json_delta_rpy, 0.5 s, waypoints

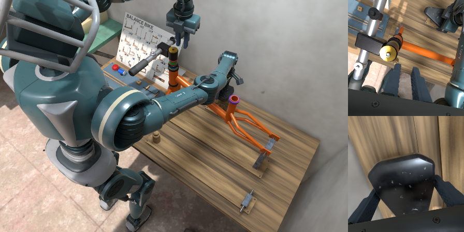R 623 -269 155, -1 0 -100, -100 2 1, 96. L 455 -131 492, 0 0 -100, 14 -99 0, 20. Base. Camera -185 -549 1106, 47 33 -82, 58 -81 0

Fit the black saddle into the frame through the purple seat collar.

{"right": {"position": {"x": 0.5, "y": -0.7, "z": 86.2}, "grip": 0.78}, "left": {"position": {"x": 0.0, "y": 0.1, "z": 0.0}}, "base": {"forward": 0.1, "left": -0.1, "turn_left": 0.0}}
